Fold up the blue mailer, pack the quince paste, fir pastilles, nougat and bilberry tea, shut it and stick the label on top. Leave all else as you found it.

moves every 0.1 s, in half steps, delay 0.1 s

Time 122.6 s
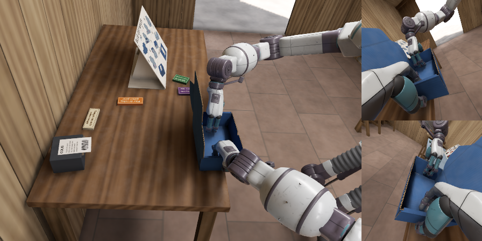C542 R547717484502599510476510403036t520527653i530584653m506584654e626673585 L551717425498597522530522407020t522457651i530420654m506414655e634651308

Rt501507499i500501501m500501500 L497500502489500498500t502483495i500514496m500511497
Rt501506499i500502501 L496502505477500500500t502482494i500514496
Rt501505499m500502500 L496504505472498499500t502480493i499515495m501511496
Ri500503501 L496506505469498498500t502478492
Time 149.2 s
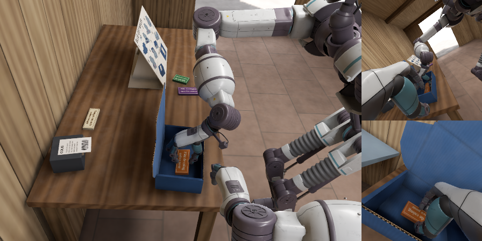C542 R513715430495600500400495508039t522527653i530584654m506588654e532629538 L537671362496593537518537409054t521479654i530405655m506405655e648616308

Rm500503501
Rt500497500i500507501m500503501
Rt500496500i500510501m500504500
Rt500494500i500515501m500507500
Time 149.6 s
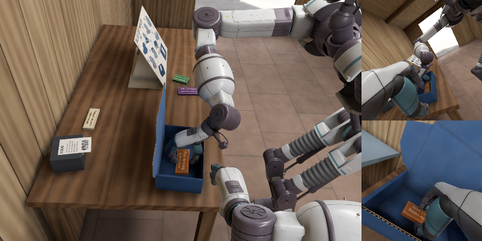C542 R513716430495600500400495509045t522523653i530586653m506591654e532629538 L537671362497593537518537409054t521479654i530405655m506405655e648616308

Rt500492500i500518501m500511500
Rt500495500i501515500m500510500
Ri500503500m500504500
Rt500498500i500496500m500499500
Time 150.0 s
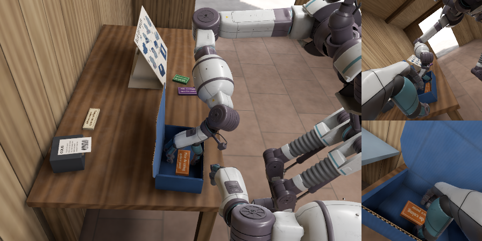C542 R513717430496600500400496509067t522517653i530606654m506602654e532630538 L537671362497593537518537409054t521479654i530405655m506405655e648616308

hold
hold
R503474500e499480498
R507444500500500503500t500500501e497462500
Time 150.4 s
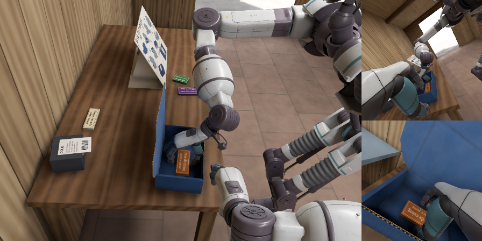C542 R513717431496600500400496509065t522515653i530601655m506600654e532630538 L537671362497593537518537409054t521479654i530405655m506405655e648616308

R512416499501500504500e497450502
R517406502t500499500i500502500m500502500e498448507
R516402518501494502500t500495500i500505500m500506500e500440530
R517418542501488502500e505444556
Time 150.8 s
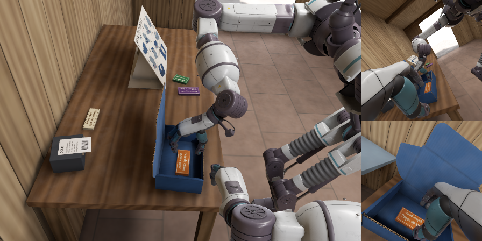C542 R516698431494600500401494508066t522515653i530601655m506601654e531620539 L537671361497593537518537409054t521479654i530405655m506405655e648615308

R515450574500482500500e511458592
R514480595500476497500e520474623
R512496606500474497500e530484633
R510496607502474499500e539484636
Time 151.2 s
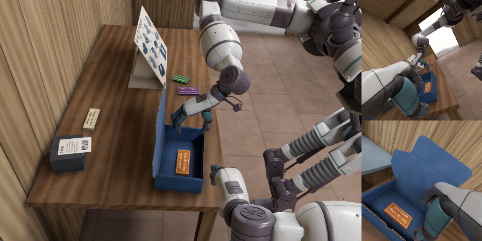C542 R519689447493600500401493493075t521510654i530605655m506606654e534611558 L537671362497593537518537409054t521479654i530405655m506405655e648616308

R510500607500472497500e551488642
R509500606500472497500e561486642
R510502607500474497500e571488634
R509500606500474497500e580490630
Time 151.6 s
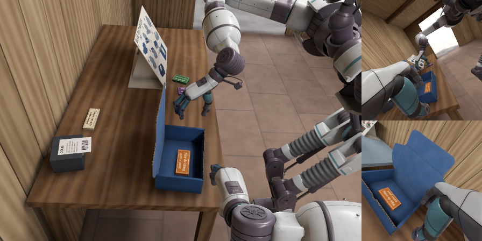C542 R521689470493600499404493472075t521510654i530605655m506606654e544607587 L537671361496593537518537409054t521479654i530405655m506405655e648616308

R505502606500472497500e592492629
R502504606500472497500e600494623
R496500605499474498500e604494609
R492504606500474497500e606492601
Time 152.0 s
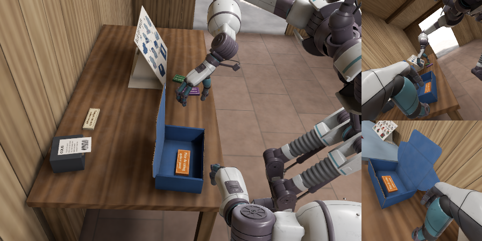C542 R523689493494600499412494453075t521510654i530605655m506606654e564605615 L537671362496593537518537409054t521479654i530405655m506405655e648615308

R485504606500472497500e604490585
R482506606500472497500e598490571 Le502496499
R481504604499474498500e590488557 Le498496501
R481508604499474498500
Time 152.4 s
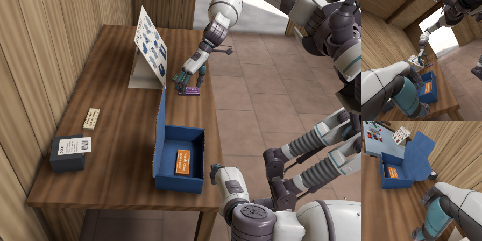C542 R520690516495600498424495435075t521510654i530605655m506606654e586604633 L537671362496593537518537409054t521479654i530405655m506405655e648615308

R480504603500474497500
R480504600500474497500
R480504597500474497500e556524528
R482506599500474497500e551532524
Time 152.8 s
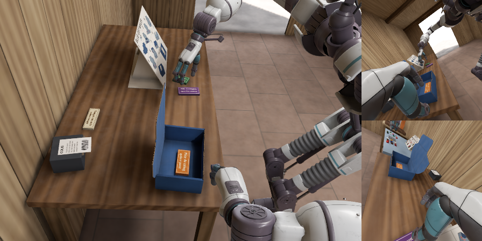C542 R516691538496600497438495422075t521510654i530605655m506606654e603604643 L537671362497593537518537409054t521479654i530405655m506405655e648615308

R482508603500474497500e542526519
R481506604502474499500e531518512
R481504604502474499500e520512507
R483506600503474498500
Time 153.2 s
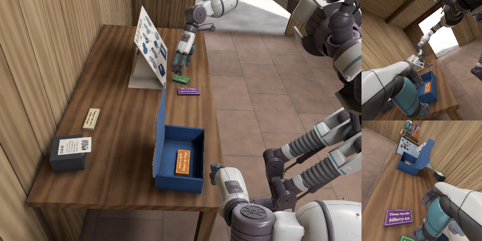C542 R512692561497600496455495411075t521510654i530605655m506606654e613610647 L537671362497593537518537409054t521479654i530405655m506405655e648616308

R488504567503480498500
R494502525
hold
hold
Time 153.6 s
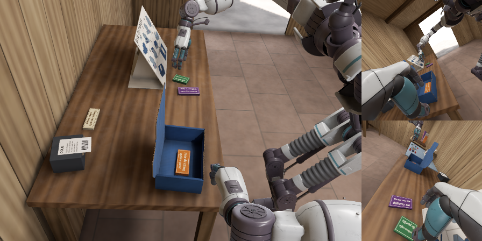C542 R510693572498600497465496406075t521510654i530605655m506606654e615612648 L537671362497593537518537409054t521479654i530405655m506405655e648616308

R503530508
R506564515500498500500
R505578514
R503570508500498500500e484508495
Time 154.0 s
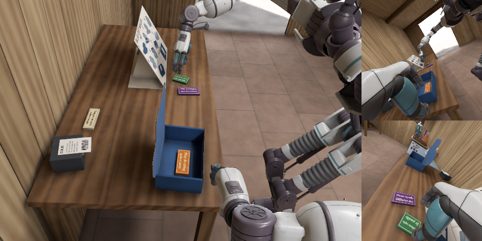C542 R511701574499600497466497406075t521510654i530605655m506606654e614613647 L537671361497593537518537409054t521479654i530405655m506405655e648616308

R503560500
R500550500
R502540499
R500528500
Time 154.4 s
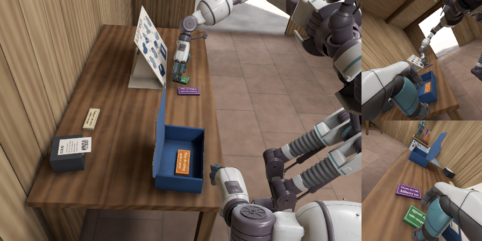C542 R511714574499600497466497406075t521510654i530605655m506606654e610616646 L537671361497593537518537409054t521479654i530405655m506405655e648616308

R501522502
R501518502
R500510500
hold
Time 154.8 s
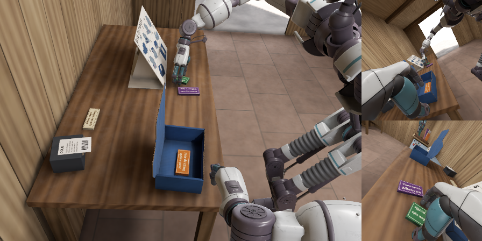C542 R511718575499600497466497406076t522510654i530605655m506606654e609617646 L537671362497593537518537409054t521479654i530405655m506405655e648616308

R500506500
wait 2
R500504500t499501499
R500502500t499502499i500498500m500498500
Rt500506500i500495500m500495500
Rt500509500i500491500m500492500
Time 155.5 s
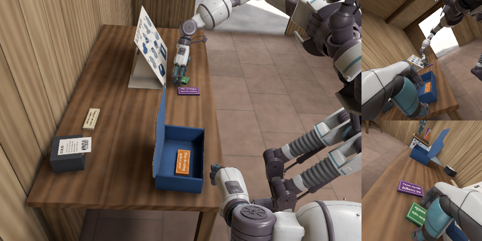C542 R511718575499600498466498406076t522510653i530605655m506606654e609617646 L537671361497593537518537409054t521479654i530405655m506405655e648616308

Rt500512500i500490500m500490500
Rt500512500i500489500m500489500
Rt500511500i500494500m500489500
Rt500510500i500495500m499495500
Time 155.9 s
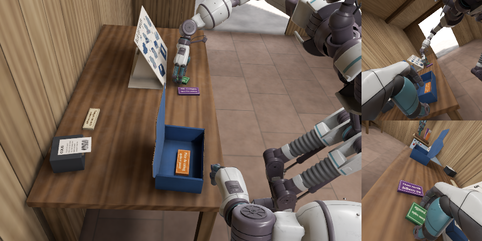C542 R511718575499600498466497406055t522519653i530594655m506595654e609617646 L537671362497593537518537409054t521479654i530405655m506405655e648616308

Rt500504500m500499500
Rt501517497i500488497m500495498
Rt502530493i500480495m500491497
R500500500t503535491i500477494m500489496
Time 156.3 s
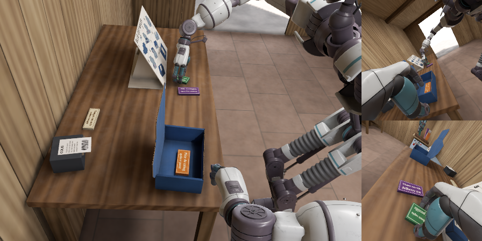C542 R511718575499600498466497406050t521520653i530591654m506591654e609617646 L537671362497593537518537409054t521479654i530405655m506405655e648616308

R500488500t503536491i500476494m500488497
R499470498m500487497
R499440498i499476494e518480507
R502418499
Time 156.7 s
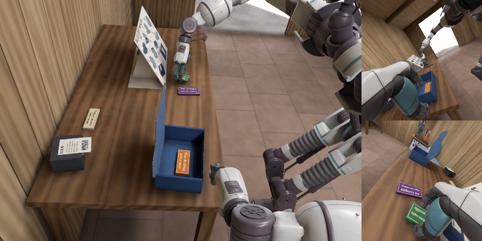C542 R511714574499600497466497406049t521521653i530590654m506590654e610617646 L537671362497593537518537409054t521479654i530405655m506405655e648616308

R500408493500502500500
R501416482499504498500
R502440446499514498500
R502470413500522500500e484480495
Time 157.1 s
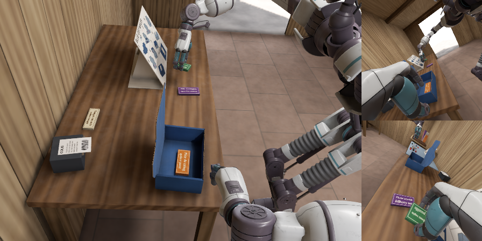C542 R512695571498600497463496407049t521521653i529590654m505590654e615613648 L537671362497593537518537409054t521479654i530405655m506405655e648616308

R502486393500526500500e466476488
R504492389498528501500e459478486
R506498391500528503500e453478480
R506498395500528503500e445486476
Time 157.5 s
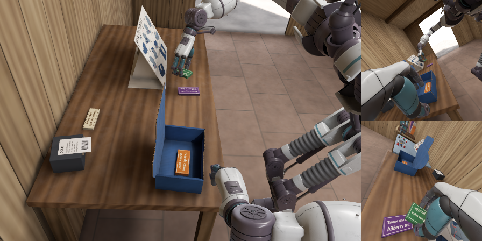C542 R512692549498600497445497416049t521521653i529590654m505590654e609608645 L537671361497593537518537409054t521479654i530405655m506405655e648616308

R507498392498528501500e444508475 Le500500500
R506498391498528501500e437524470
R504498389500528503500e426522461
R504498389498528504500e416512451
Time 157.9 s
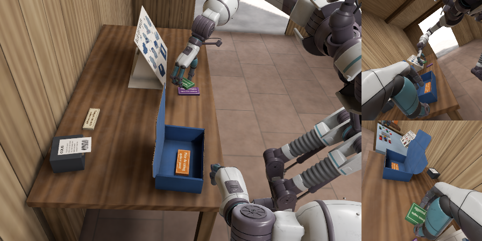C542 R513691526497600498429497430049t521521653i529590654m505590654e596609640 L537671362497593537518537409054t521479654i530405655m506405655e648615308

R506500388498530504500 Le500506500
R506498388500530503500
R503490388500528503500
R506502391501528502500
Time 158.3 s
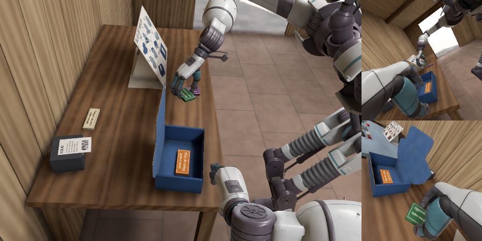C542 R514691502496600498415495447049t521521653i529590654m505590654e576610627 L537671361497593537518537409054t521479654i530405655m506405655e648615308

R504500389500528503500e401520394
R505498386500528503500e404514385
R506498388501528502500e409514376
R504498389501528502500e418514367
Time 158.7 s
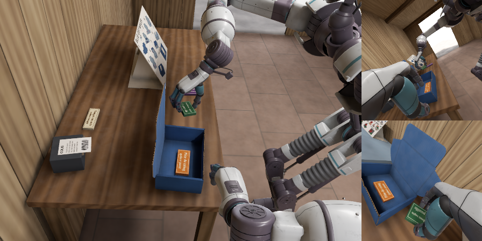C542 R515690478495600498406494467049t521521653i529590654m505590654e555614605 L537671362497593537518537409054t521479654i530405655m506405655e648616308

R504498389501528502500e427512362
R504498389501528502500e436512355
R506498388501528502500e447516352
R506498388501528502500e458516351
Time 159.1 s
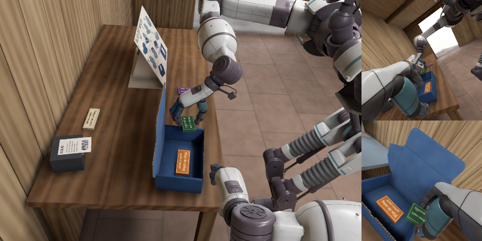C542 R516690454494600499401494488049t521521653i529590654m505590654e539617576 L537671362497593537518537409054t521479654i530405655m506405655e648616308

R504498389501528502500e468508351
R505498394500528503500e479496356
R506498431500518503500e491494404
R502498476e498494464
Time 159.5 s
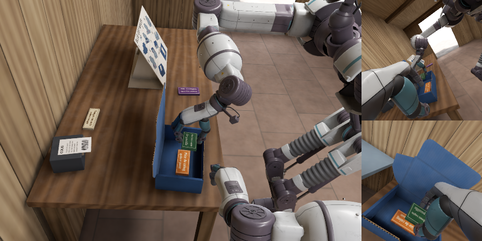C542 R517689431494600500401494508049t521521653i529590654m505590654e532619545 L537671361497593537518537409054t521479654i530405655m506405655e648616308

hold
R499498506
Rt502536491m501488496
hold
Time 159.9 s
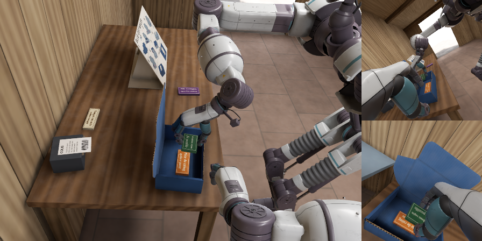C542 R517689430493600500401493509049t521521653i529590654m505590654e531618540 L537671362497593537518537409054t521479654i530405655m506405655e648615308

R500502497
hold
R500500500
hold
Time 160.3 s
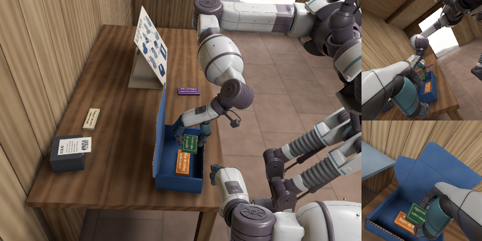C542 R517689430493600500401493509049t521521653i530590654m506590654e531618540 L537671361497593537518537409054t521479654i530405655m506405655e648615308

hold
hold
R493528500
R488558501502500499500
R486572501e501536494
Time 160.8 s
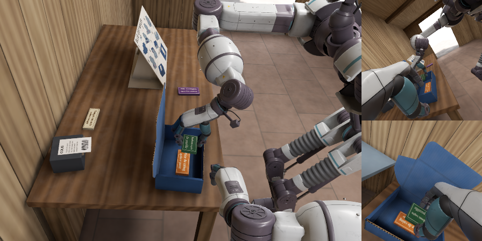C542 R517691430493600500401493509049t521521653i530590654m506590654e531620540 L537671361497593537518537409054t521479654i530405655m506405655e648615308

R484568502499500498500e502530499
R488558501499500498500
R491548502
R496536501499500498500
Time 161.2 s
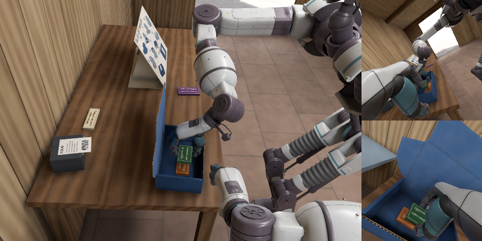C542 R513706430495600501401495509049t521521653i530590654m506590654e532627539 L537671361497593537518537409054t521479654i530405655m506405655e648616308

R498526501
R500520500
R500518500499500498500t502528494i500482496m500491497
R500510500t501509499i500494499m500497499
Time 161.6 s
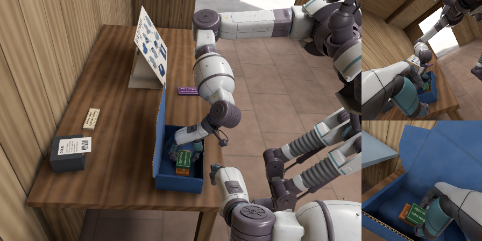C542 R513713430496600501401496509049t521521653i530590654m506590654e532632539 L537671362497593537518537409054t521479654i530405655m506405655e648616308

R500504500t500499500i500501500m500501500e499494498
Re499492496
hold
Rt500499500i500501500m500501500
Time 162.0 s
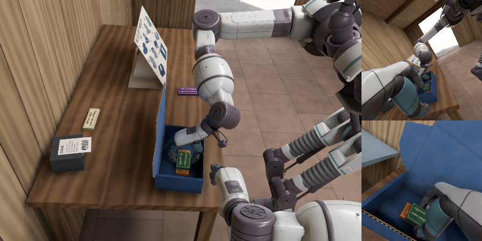C542 R513714430497600500400497509053t521519653i530592655m506592654e532632539 L537671362497593537518537409054t521479654i530405655m506405655e648616308

Rt500498500i500503500m500503500
Rt500495500i500507500m500507500
Rt500493500i500510500m500510500
Rt500495500
